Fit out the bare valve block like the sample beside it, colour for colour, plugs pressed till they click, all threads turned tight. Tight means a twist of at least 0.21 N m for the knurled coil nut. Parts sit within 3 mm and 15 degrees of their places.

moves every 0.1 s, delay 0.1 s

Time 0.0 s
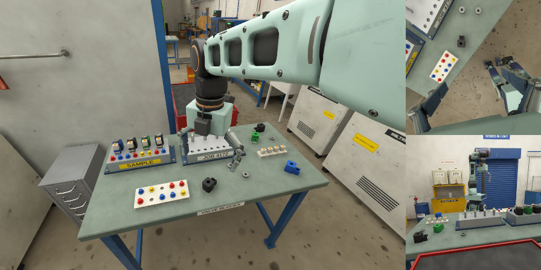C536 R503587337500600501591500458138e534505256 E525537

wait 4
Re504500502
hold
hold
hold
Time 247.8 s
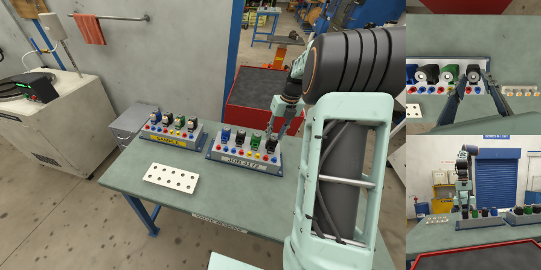C543 R578624381500600500600500502041e547522306 E517544

hold
R500500500
R500500500500517500500e493502503
R500500500500539500500
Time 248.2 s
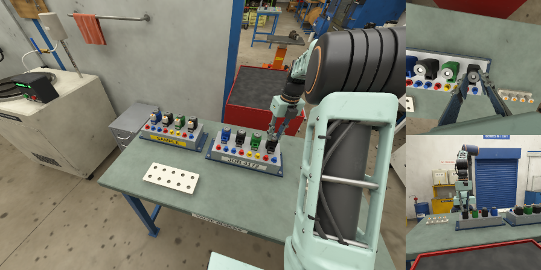C543 R578624381500600500600500510029e547522306 E517544

R500500500500552500500
R500500500500555500500
R499500500500555500500
R499499500500556499500
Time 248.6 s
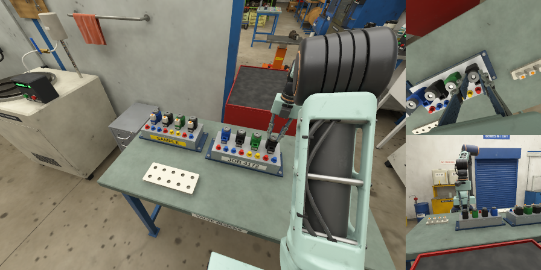C543 R578624381500600500583500444029e542523307 E517544

R499499501500556499500
R499499501500555500500
R498499501500555500500e484506506
R498499501500555499500
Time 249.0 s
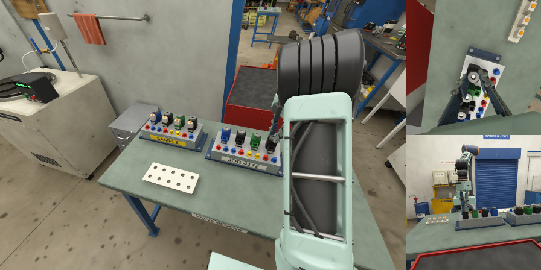C543 R578624381500600500514500401029e537525310 E517544

R498499502500555499500
R498498502501554499500
R498498502501556500500
R500500500500495500500
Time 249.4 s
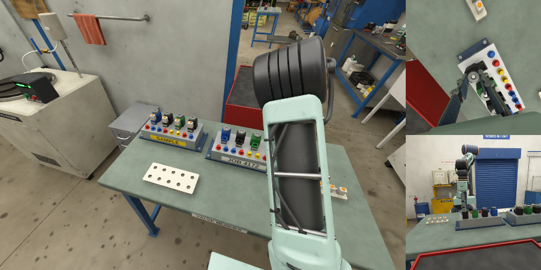C543 R578624381500600499436499423030e531528312 E517544

hold
hold
hold
hold
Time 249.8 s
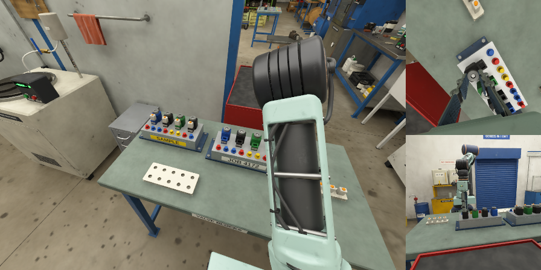C543 R578624381500600499440500420029e531527312 E517544

R501500499500503500490
R501500499500505500500
hold
hold
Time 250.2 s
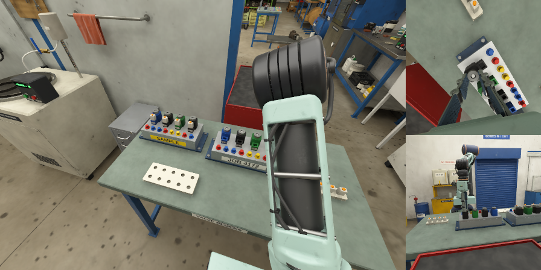C543 R578624381500600500438500421029e531527312 E517544

R501500499499502500500
hold
hold
R501500499500502500512
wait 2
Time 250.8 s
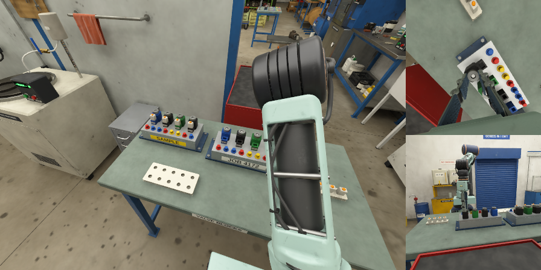C543 R578624381500600500437500422031e531527312 E517544

hold
R499499500
R500493500
R500485500500499500500
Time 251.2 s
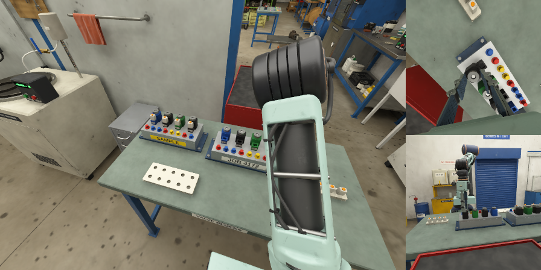C543 R578624380500600499436499423041e531527312 E517544

R501476498500496500500
R504472495500491500486
R511478487500479500500
R517490480499468500500
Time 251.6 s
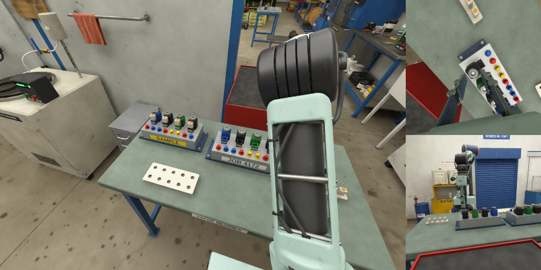C543 R578616380500600500440500420041e532524308 E517544

R522502473499460500500
R526512469500456501500
R529517465500455501500e517489485
R532519462500456500500
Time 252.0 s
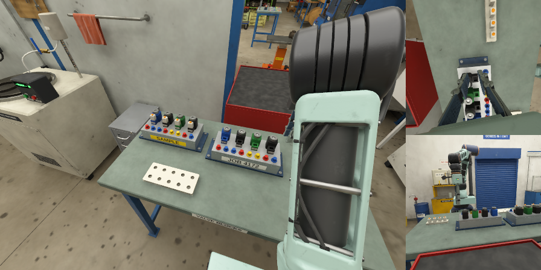C543 R588615368500600500495500400027e539518301 E517544

R533520459500455500500
R532520460500455500500
R530523463499454500500
R525526469499456500500
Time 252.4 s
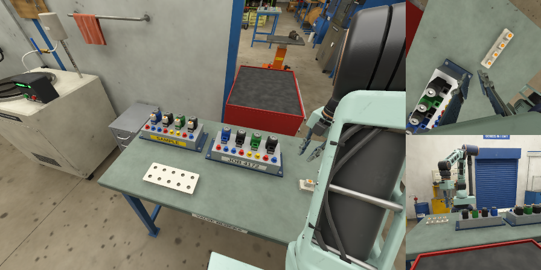C543 R601623351500600501558500419027e548514294 E517544

R518530479500462500500
R510529489500471500500
R504523495500482500500
R501514498500493499500
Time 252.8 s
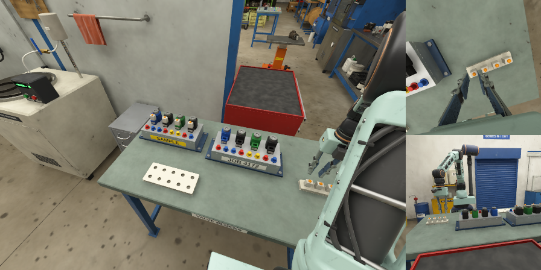C543 R609635342500600500593500463027e556515294 E517544

R500506499
R500502500500500500500
hold
hold
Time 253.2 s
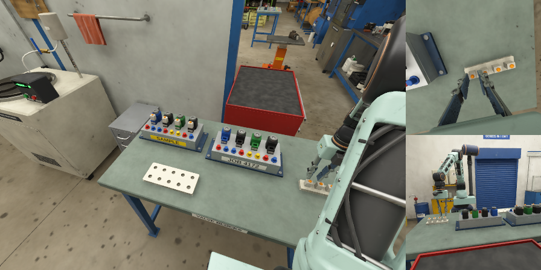C543 R609639341500600500595500469027e558516295 E517544

hold
R496502497
R493505495500499500500
R495511496
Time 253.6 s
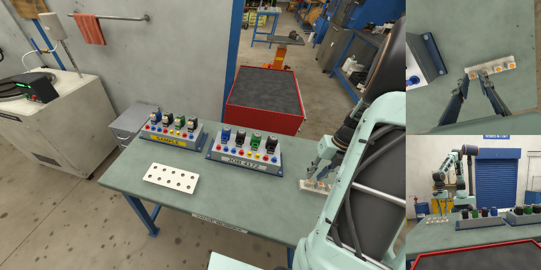C543 R609639341500600501595500469027e558516294 E517544

R499515499
R500516499
R499512500
R499507500
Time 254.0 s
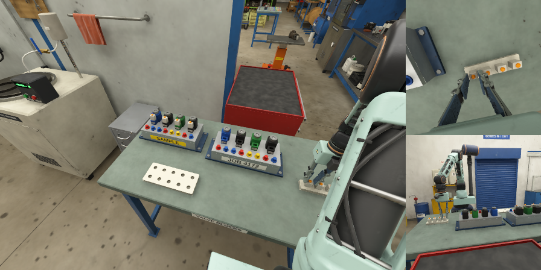C543 R608645339500600500595500470027e558517296 E517544

hold
hold
R500499500500500500486
hold
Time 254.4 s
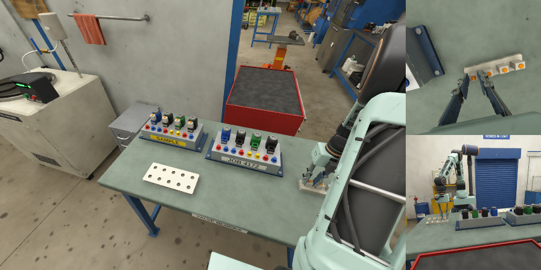C543 R607647339500600500595500470027e559518297 E517544

hold
hold
hold
hold
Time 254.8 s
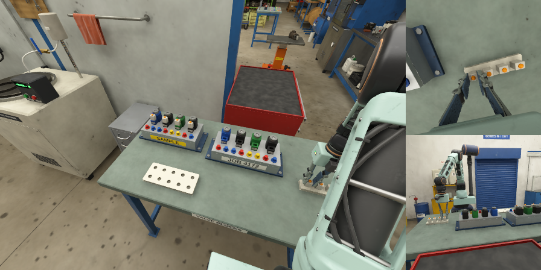C543 R607647339500600500595500470023e559518297 E517544

R500499500
R500493500
R500484500
R500469500
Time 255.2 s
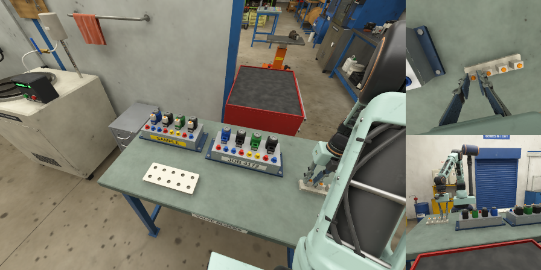C543 R607646339500600500595500470023e559517296 E517544

R499457500
R495450502
R489448507
R477457514
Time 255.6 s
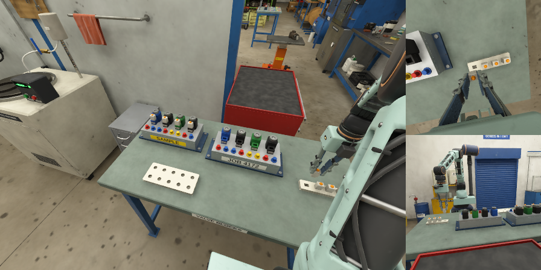C543 R606626340500600501595500469023e554511288 E517544

R465466520
R456478525499499500500
R453487527
R453492528
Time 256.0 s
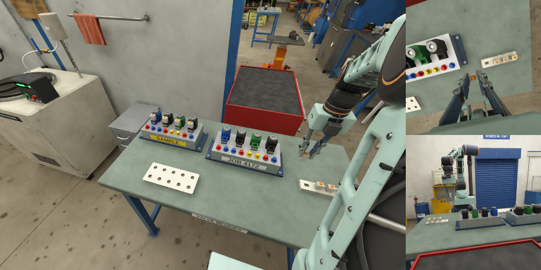C543 R590613349501600500595499470023e547508282 E517544

R453493527e484502506
R451493528
R451493528
R452492528500499500500
